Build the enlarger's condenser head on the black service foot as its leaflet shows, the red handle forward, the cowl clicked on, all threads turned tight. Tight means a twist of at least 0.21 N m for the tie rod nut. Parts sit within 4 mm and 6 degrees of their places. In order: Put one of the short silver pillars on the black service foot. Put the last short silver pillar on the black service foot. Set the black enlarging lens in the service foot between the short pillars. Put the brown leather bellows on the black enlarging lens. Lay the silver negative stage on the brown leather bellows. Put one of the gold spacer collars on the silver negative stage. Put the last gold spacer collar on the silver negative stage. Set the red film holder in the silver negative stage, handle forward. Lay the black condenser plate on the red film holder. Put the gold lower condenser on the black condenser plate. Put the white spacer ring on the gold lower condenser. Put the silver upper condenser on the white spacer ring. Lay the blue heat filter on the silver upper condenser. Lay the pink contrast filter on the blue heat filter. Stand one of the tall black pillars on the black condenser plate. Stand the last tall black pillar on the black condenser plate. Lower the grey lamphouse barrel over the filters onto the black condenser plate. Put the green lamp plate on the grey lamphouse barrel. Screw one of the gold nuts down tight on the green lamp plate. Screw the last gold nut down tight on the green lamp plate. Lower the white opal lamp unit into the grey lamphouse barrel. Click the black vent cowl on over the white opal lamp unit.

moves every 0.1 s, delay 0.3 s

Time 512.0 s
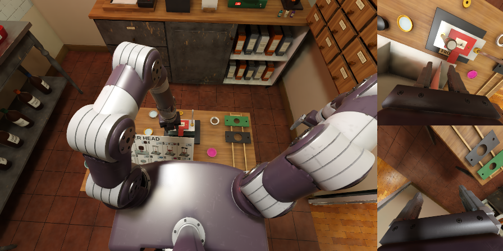C562 R625670331500600499426501567089e590561299 L475686343501600500598499518039e470564323 E503563

R463526512501528500500 L453479498499483501500
R461527512500527500500 L453479505499484501500
R461528513501526500500 L455479512500484501500
R461529513501524500500 L457479519500484501500
R461529512501521501500 L459479523500484501500
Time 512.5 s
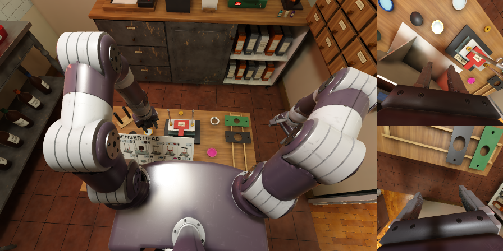C562 R602687338501600499476501597089e582569310 L449673340502600500587499549039e450551315 E503563

R462530513501512501500 L461479526500485502500
R464531512501504500500 L463480528499485502500
R466532511 L465480530500486501500
R470532510 L468482530500488501500
R478529507 L475485524500491501500
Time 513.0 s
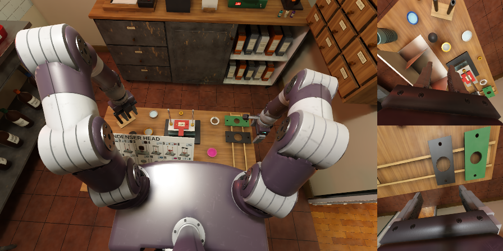C562 R584702344500600499506501600089e574579319 L429663352501600500571499570039e441548313 E503563

R488523504 L483489517501494501500
R495512501 L491493508501497500500
L498497501500499500500
hold
hold
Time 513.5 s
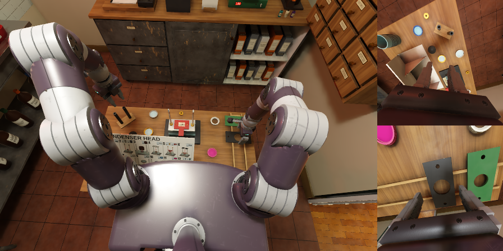C562 R572717347501600500506500600089e567593326 L416656364500600500558500582039e435550316 E503563

hold
hold
R501500500 L501499500
hold
R501499499
L501500499
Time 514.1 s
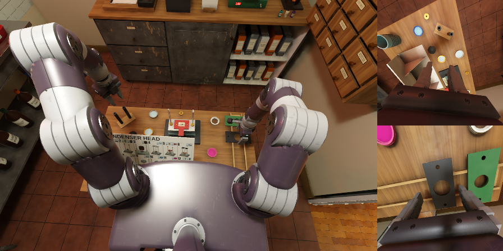C562 R572717348500600500506500600089e566594326 L415656365500600500557500582039e434550317 E503563

hold
hold
R499509501499500500500
R499518503
R500521503499499500500
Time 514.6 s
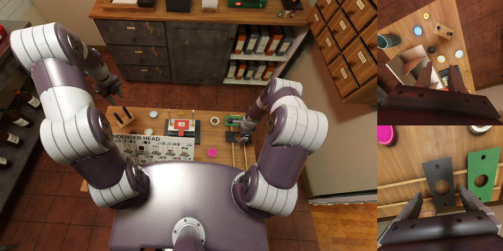C562 R572718348500600500506500600089e566594326 L416656365500600500557500582039e434551317 E503563

R500518501
R500510499
hold
hold
hold
